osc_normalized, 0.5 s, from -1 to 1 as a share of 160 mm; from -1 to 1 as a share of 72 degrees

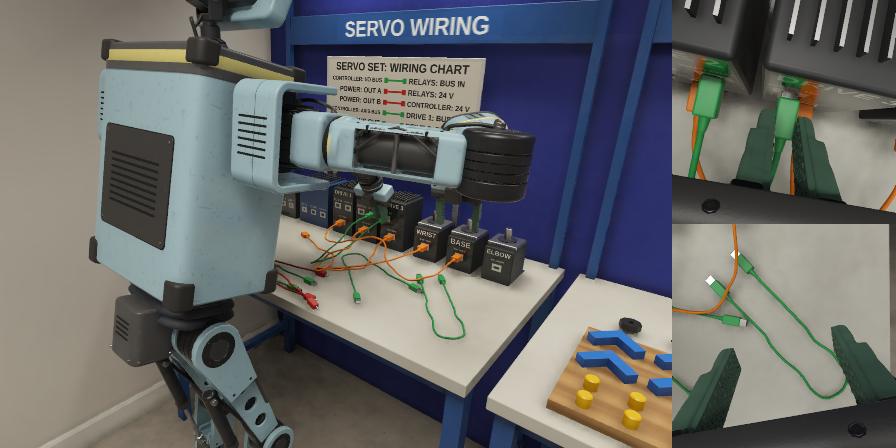R 396 -400 222, 30 5 -95, 14 -99 -1, 70. L 570 -73 114, 47 0 -89, 0 -100 0, 15. Base. Camera -540 -809 566, 72 60 -34, 64 -77 2

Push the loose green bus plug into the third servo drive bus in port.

[0.000, 0.000, 0.000, 0.000, 0.000, 0.000, -0.27, 0.011, -0.002, 0.004, 0.003, -0.006, -0.006, 1.00, 0.000, 0.000, 0.000]
